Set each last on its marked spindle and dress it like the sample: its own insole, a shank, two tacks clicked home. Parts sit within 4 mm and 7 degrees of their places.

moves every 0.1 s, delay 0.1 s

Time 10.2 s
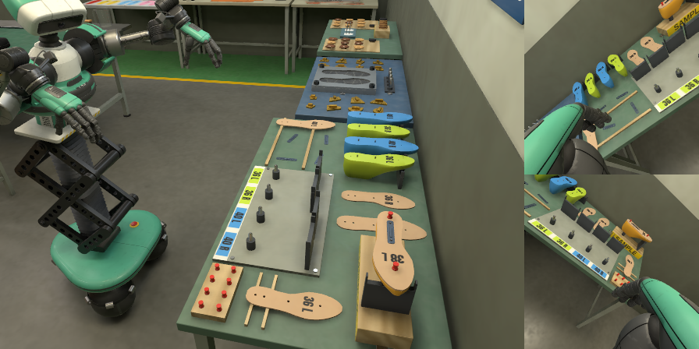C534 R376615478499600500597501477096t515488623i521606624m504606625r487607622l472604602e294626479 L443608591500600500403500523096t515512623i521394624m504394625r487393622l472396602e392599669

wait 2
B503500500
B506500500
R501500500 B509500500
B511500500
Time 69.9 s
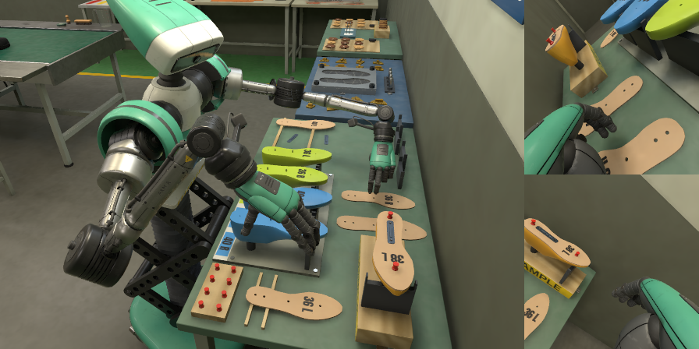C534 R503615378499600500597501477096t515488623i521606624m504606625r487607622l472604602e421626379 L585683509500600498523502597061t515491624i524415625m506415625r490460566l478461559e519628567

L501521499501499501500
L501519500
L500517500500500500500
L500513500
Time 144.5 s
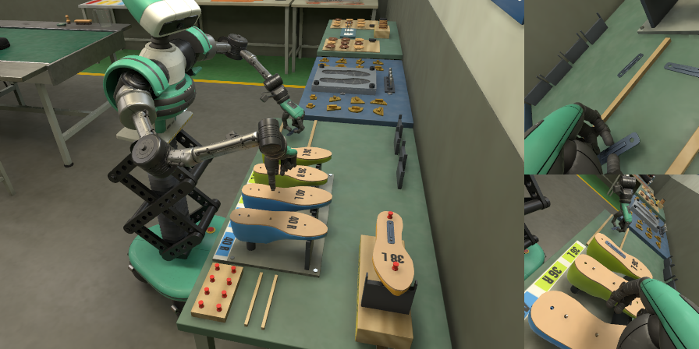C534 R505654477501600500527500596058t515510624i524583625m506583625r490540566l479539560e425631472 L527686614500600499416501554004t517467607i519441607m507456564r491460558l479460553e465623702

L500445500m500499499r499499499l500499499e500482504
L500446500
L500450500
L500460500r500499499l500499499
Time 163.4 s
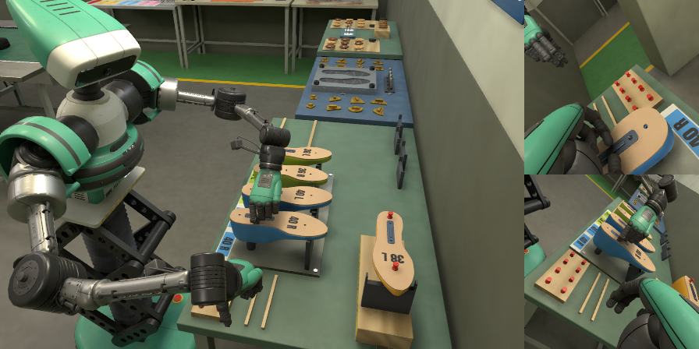C534 R481654372501600500527500596058t515510624i524583625m506583625r490540566l479539560e402631367 L494667449501600501528499596005t519468607i519441608m507455563r490457556l478459551e470627547

L500479502t500503500i500496500m500501502r500501502l500501502
L501469506t499504500i499494500m500501506r500502504
L503466512r500503505l501502505e502483508
L507473525m500500506r500501506l501501503
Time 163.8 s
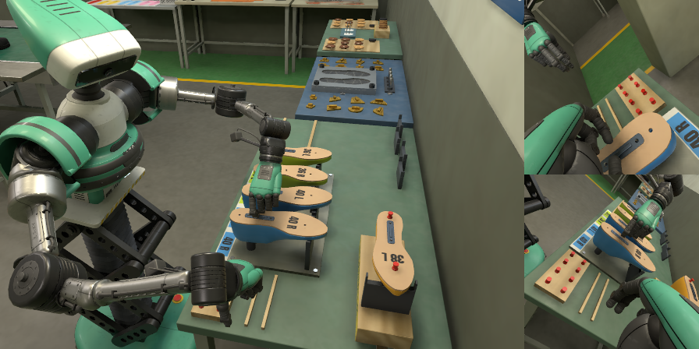C534 R482654372501600500527500596058t515510624i524583625m506583625r490540566l479539560e402631367 L494658451501600501528499596011t518471607i518435608m507456567r490459559l478460553e471623549

L510484537i499499500m500500506
L512496546500499501500r500500504l500500502
L514502551
L515505554r500500502e488501537
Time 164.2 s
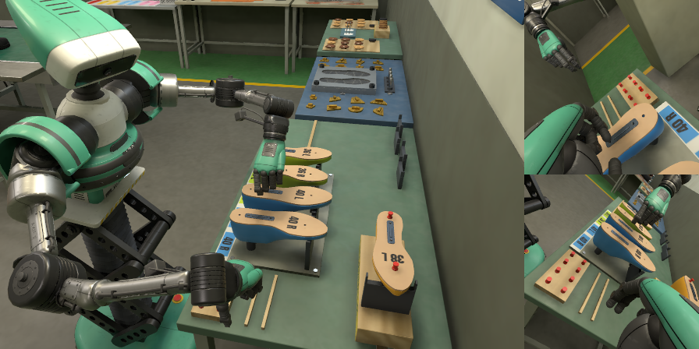C534 R482655372501600500527500596058t515510624i524583625m506583625r490540566l479539560e402631367 L498652464501600500528499596012t517472607i517434608m507456573r490459564l479461556e469622558

L515505554l500500502e486499536
L515506554r500500501e485500533
L515505553e484500529
L514506553500499501500l501500501e484499527
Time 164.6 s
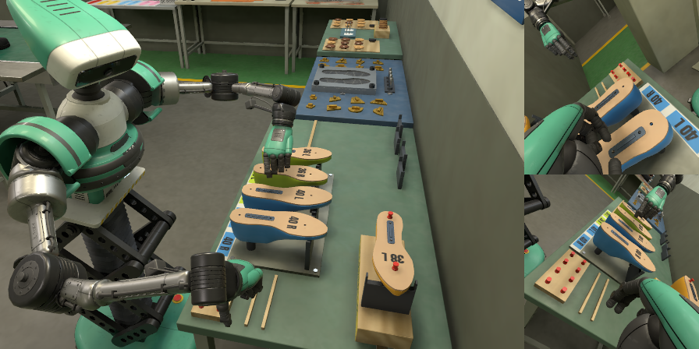C534 R482654372501600500527500596058t515510624i524583625m506583625r490540566l479539560e402631367 L504654487501600500527500596012t517472607i517434608m507456574r490459566l478461559e463622573

L515505553
L515506554
L515505553
L514505553
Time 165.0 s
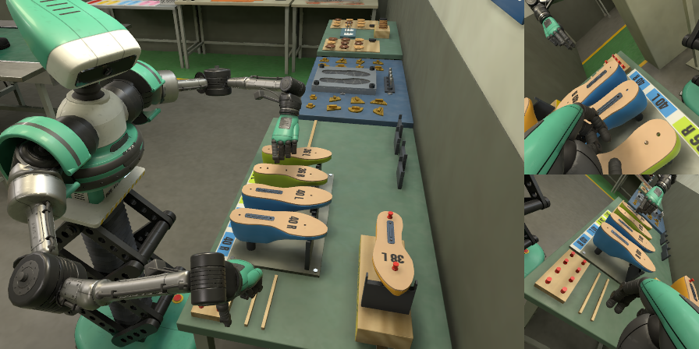C534 R481655372501600500527500596058t515510624i524583625m506583625r490540566l479539560e402631367 L510657509500600500526500597012t517472607i517434608m507456574r490460566l479461559e456622584

L514505554
L515505554500499500500
L515506554e494495508
L515505553e496494505
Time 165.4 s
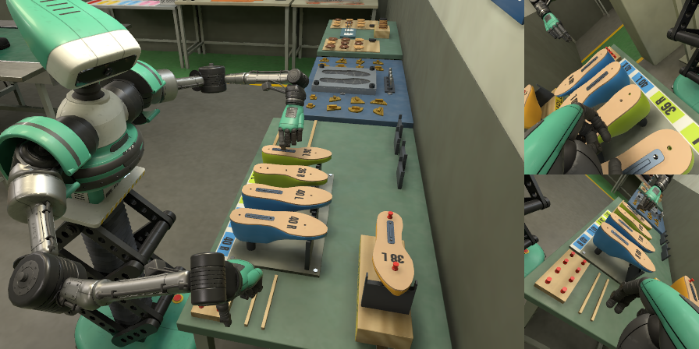C534 R481654372501600500527500596058t515510624i524583625m506583625r490540566l479539560e402631367 L517659535500600499525501597012t517472607i517434608m507456574r490460566l479461559e450621590

L515505553501499500500
L514508551
L513512548
L511520540
